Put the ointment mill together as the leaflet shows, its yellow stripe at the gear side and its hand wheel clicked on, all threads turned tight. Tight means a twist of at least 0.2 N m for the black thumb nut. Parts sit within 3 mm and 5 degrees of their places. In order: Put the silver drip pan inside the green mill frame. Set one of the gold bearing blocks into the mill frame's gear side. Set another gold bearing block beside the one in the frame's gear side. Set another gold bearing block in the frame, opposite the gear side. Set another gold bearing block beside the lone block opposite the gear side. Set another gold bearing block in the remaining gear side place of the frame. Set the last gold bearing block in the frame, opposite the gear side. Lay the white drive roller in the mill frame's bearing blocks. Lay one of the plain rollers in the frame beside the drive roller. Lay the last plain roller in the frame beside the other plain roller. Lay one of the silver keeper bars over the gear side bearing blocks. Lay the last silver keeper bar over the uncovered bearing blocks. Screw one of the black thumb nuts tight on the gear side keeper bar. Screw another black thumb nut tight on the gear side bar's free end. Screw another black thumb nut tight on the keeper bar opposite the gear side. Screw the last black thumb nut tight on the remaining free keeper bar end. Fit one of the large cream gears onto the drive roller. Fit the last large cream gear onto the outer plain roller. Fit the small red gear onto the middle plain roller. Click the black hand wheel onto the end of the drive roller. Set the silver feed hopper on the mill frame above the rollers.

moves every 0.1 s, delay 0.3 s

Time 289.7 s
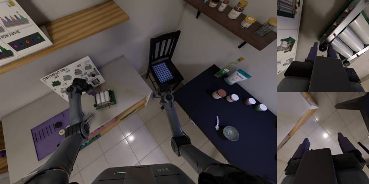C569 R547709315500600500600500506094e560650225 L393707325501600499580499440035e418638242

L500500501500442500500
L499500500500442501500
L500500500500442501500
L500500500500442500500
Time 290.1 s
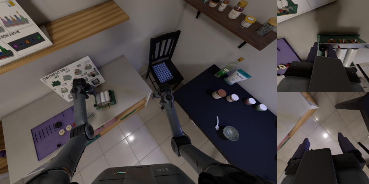C569 R547709315500600500600500506094e560650225 L393707325501600500597499524035e423640241

L500500500500442500500
L500500500500442500500
L500500501500442500500
L499500501499442500500
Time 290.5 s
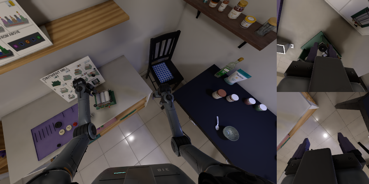C569 R547709315500600500600500506094e560650225 L393707325501600500542499591035e427640242

L499499500499442500500
L500500500500446501492
L501500499500467501500
L501500499500489500500
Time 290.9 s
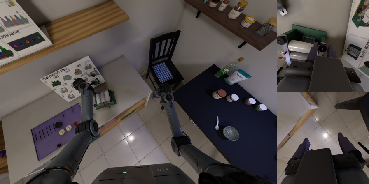C569 R547709315500600500600500506094e560650225 L393707325501600501456500590035e430637247

hold
L499500500500501500492
hold
L500500501500504500500
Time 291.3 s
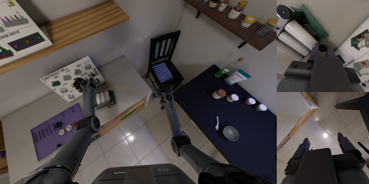C569 R547709315500600500600500506094e560650225 L393707325500600501417499556027e432635251

L500500501500525500500
L500500501500547500492
L500500501500557500500
L500500500500559500500
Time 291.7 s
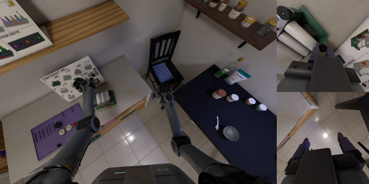C569 R547709314500600500600500506094e560650225 L393707325500600501419499558025e432635251

L500500500500559500500
L500500500500559500500
L501500500500559501500
L501500499500559501500
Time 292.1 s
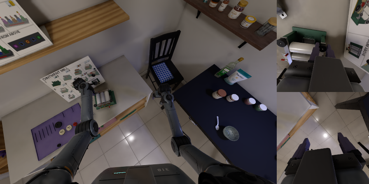C569 R547709315500600500600500506094e560650225 L393707325501600501483499599025e429638245

L500500499500559500500
L500500499499559500500
L500500499499559500500
L500500499500559500500
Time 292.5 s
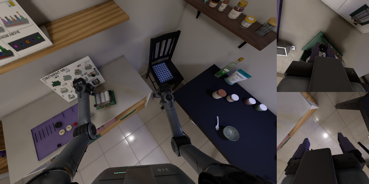C569 R547709315500600500600500506094e560650225 L393707325500600500566499575025e426640241

L500500498500559500500
L499500498500559500500
L499500499499559501500
L499500499500559501500
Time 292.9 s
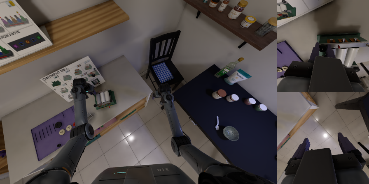C569 R547709315500600500600500506094e560650225 L393707325501600500600499496025e422640241

L499500499500559500500
L498500499500559501500
L498500499500559501500
L498500500500560500500
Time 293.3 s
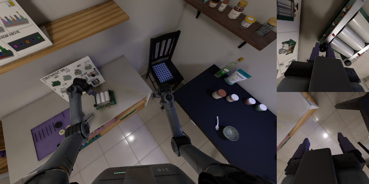C569 R547709315500600500600500506094e560650225 L393707325500600500560500420025e417637243

L499500500500560500500
L499500500500560500500
L500500500500561500500
L500500499500557500500
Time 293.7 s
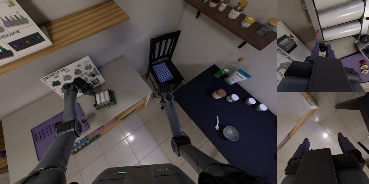C569 R547709315500600500600500506094e560650225 L393707325500600500476500403025e408631246

L500500499499535500500
L500500498499513500500
hold
hold
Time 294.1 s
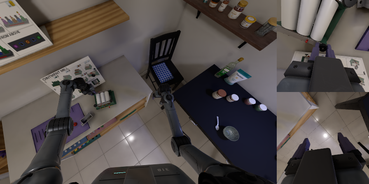C569 R547709315500600500600500506094e560650225 L393707325499600501410500455026e401625249

L499500499500510500500
L499500499500517500500
L499500499500512500500
hold
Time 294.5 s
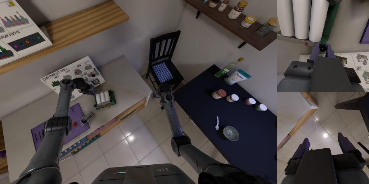C569 R547709315500600500600500506094e560650225 L393707325500600500406500465025e401624250

hold
L499500500500500501514
hold
hold
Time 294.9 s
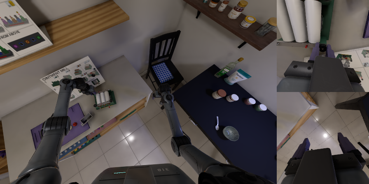C569 R547709315500600500600500506094e560650225 L393707325500600501402500481025e400623250

hold
hold
hold
L501500500500496500500
L501500500500476500500e507507498
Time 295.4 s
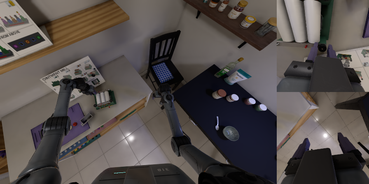C569 R547709315500600500600500506094e560650225 L392707325499600501402500481039e400623250

L501501500500454500500
L501501499500443500500
L500500500500445500500e514513494
L499500500500466500500
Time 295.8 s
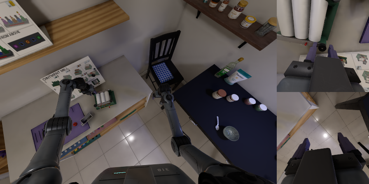C569 R547709315500600500600500506094e560650225 L393707325499600500410500457039e401624250

hold
hold
L500499501
L500499501500500500500
